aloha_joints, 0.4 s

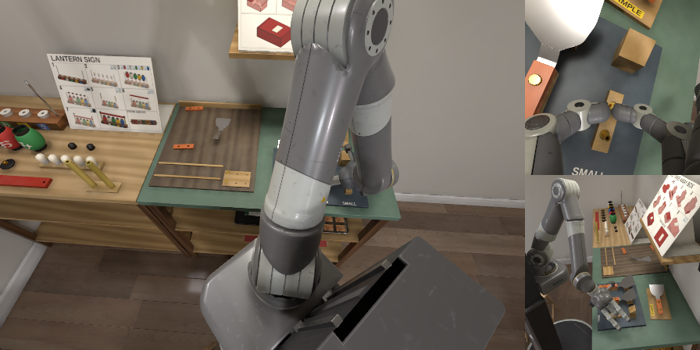R joints 47 28 -42 143 102 45 -87, 173 -440 47, 36 -43 -83, -46 -85 24, 0, tips 0 -15 158, 30 111 168, 0 9 160, -30 111 168. Torso joints 733. Base. Head -40 56. Camera -5 111 771, 43 -36 -83, -64 -77 0
[0.825, 0.492, -0.741, 2.495, 1.781, 0.789, -1.524, 0.00, 0.000, -0.015, 0.158, 0.030, 0.111, 0.168, 0.000, 0.009, 0.160, -0.030, 0.111, 0.168, 0.733, 0.000, 0.000, 0.000, -0.690, 0.974]

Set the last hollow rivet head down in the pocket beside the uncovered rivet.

[0.947, 0.520, -0.700, 2.376, 1.390, 0.876, -1.183, 0.00, 0.000, -0.013, 0.156, 0.030, 0.111, 0.168, 0.000, 0.007, 0.159, -0.030, 0.111, 0.167, 0.733, 0.000, 0.000, 0.000, -0.690, 0.974]
